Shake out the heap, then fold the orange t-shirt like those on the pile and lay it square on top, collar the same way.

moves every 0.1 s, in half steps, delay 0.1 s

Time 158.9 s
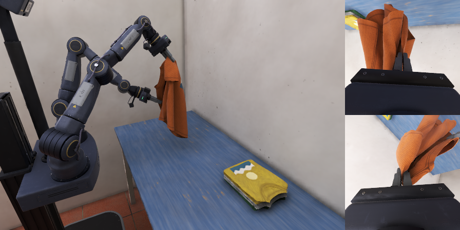C525 R499550520561579509425553539004e418548469 L479609530588547508491500600003e372527532

R496498488500494500500 L486490504509504505500
R493498481500490498500 L475482508514508510500
R490498475498488498500 L466476514518512513500
R489496471496486499500 L464472514521514515500
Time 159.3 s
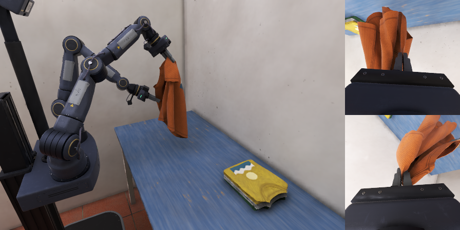C525 R498550517560579512423554534004e409544469 L475606532585552508497491600003e365525529

R491498471496484499500 L468470515521514515500
R491500469496484499500 L472468515523514517500
R489500467496484499500 L474468516525514516500
R491498467496484499500 L476466516525516516500
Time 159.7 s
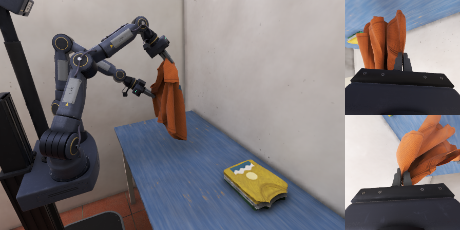C525 R496550511559579516420556522004e401539465 L469600535579560508510475596003e357522522

R489498469496486499500e477484485 L480466517523514515500
R489500469496486499500e477484483 L483464519523514515500e478498491
R489500467496484499500e476482479 L483464519523514517500
R488500465496484499500 L485462519523514517500
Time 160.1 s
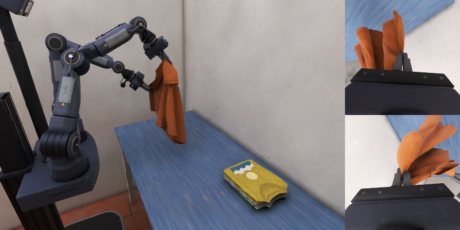C525 R495550505558579521418557511004e396535461 L465593540573568510524461589003e352521519

R488500463496484499500 L486460516523514515500
R488502465496486501500 L486460516521514515500
R489502467496486501500 L486458516523514517500
R489502469496484499500 L488458512523514517500
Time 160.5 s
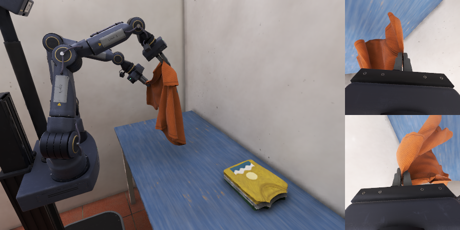C525 R492551498555580525418557500004e392530455 L462584544566574514538451578003e349521519

R489500469496484499500 L491456508523514515500
R487498472496484499500 L493454505523514515500
R490498473496486499500 L495452505523514515500
R490498475496486501500 L494450503523514515500
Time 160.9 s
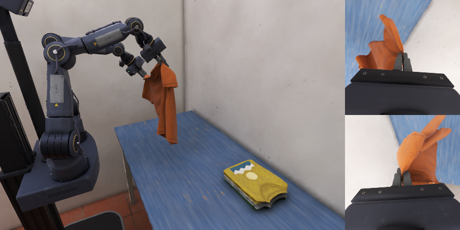C525 R491551492553580529419558489004e389527448 L461575546559578520552444565003e350521519

R488498478496484501500 L494448503523514517500
R488500478496484499500 L496444503523514517500
R488500478496484499500e495492479 L496444503521514515500
R489498480496484499500 L496442503523516515500
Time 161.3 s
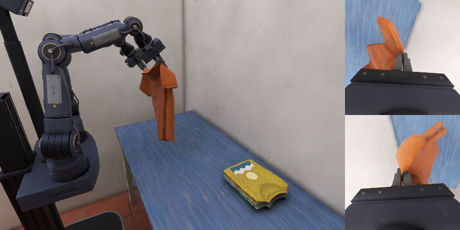C525 R488551488550580532421558478004e388525442 L460563547552581527564442549003e353520516

R489498482496484499500 L494440503523516515500
R491500483496486499500 L496446501520512513500
R492500487498490500500 L498456500516510512500
R495498493498494500500 L498474500509506507500
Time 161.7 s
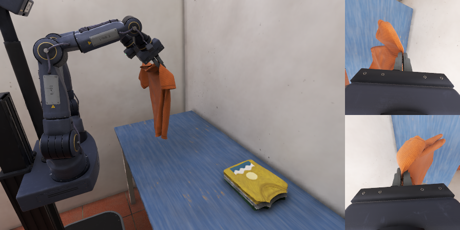C525 R487551485547581535424557469004e388523438 L460552548547581534574443534003e357520513

L498490500
hold
R496498499
hold
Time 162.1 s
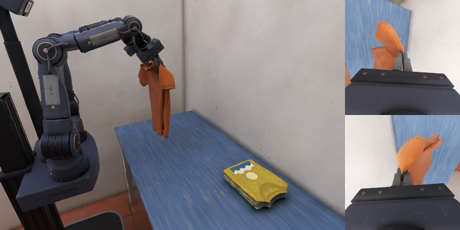C525 R487551484546581535425557467004e388523437 L460551548547581535575443533003e357521513

hold
hold
hold
R498498500
